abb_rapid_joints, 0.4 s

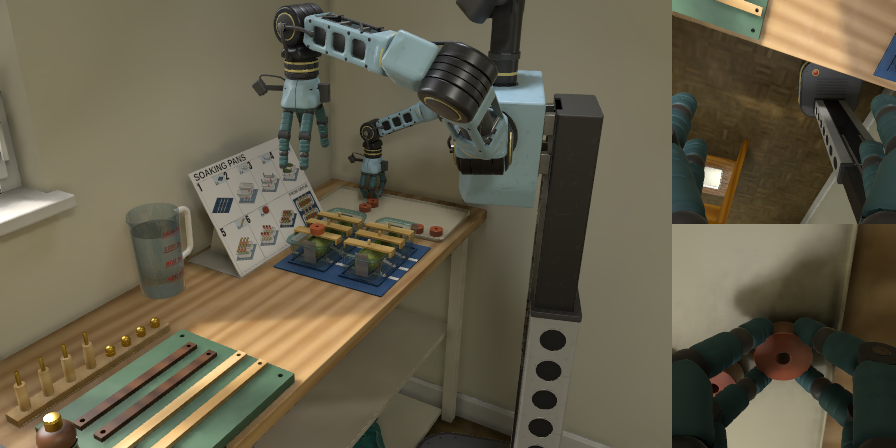R joints 54 62 -77 46 -88 65 -94, 452 -580 22, 0 0 -100, -26 -97 0, 12, tips 19 -14 130, 19 14 130, -19 15 130, -19 -16 130. L joints -4 125 26 104 129 -99 117, 385 339 465, 0 0 -100, 0 -100 0, 112, tips 19 66 131, 19 -66 131, -19 -66 131, -19 66 131. Torso joints 829. Base. Camera 33 1412 824, 24 -88 -41, -97 -26 -2
T_ROB_R: MoveAbsJ [54.2,61.9,-77.4,45.5,-87.9,64.7,-93.6], vmax, fine, tool0;
T_ROB_R: g_MoveTo 12.1;
T_ROB_R: Set_thumb [19.5,-14.4,129.5];
T_ROB_R: Set_index [18.6,13.9,130.4];
T_ROB_R: Set_middle [-18.6,14.8,130.1];
T_ROB_R: Set_ring [-18.6,-15.6,130.3];
T_ROB_L: MoveAbsJ [-3.8,124.8,26.2,104.1,129.3,-98.9,116.8], vmax, fine, tool0;
T_ROB_L: g_MoveTo 111.7;
T_ROB_L: Set_thumb [18.6,66.1,131.0];
T_ROB_L: Set_index [18.6,-66.1,131.0];
T_ROB_L: Set_middle [-18.6,-66.1,131.0];
T_ROB_L: Set_ring [-18.6,66.1,131.0];
Set_torso [828.6];
Set_base [0.0,0.0,0.0];

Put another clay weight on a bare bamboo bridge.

T_ROB_R: MoveAbsJ [58.0,68.6,-76.9,55.9,-89.8,69.7,-89.0], vmax, fine, tool0;
T_ROB_R: g_MoveTo 0.0;
T_ROB_R: Set_thumb [18.5,-6.4,126.5];
T_ROB_R: Set_index [18.6,-3.0,122.3];
T_ROB_R: Set_middle [-18.6,-0.1,123.1];
T_ROB_R: Set_ring [-18.6,2.3,122.3];
T_ROB_L: MoveAbsJ [-3.6,124.7,26.2,104.2,129.3,-99.0,116.8], vmax, fine, tool0;
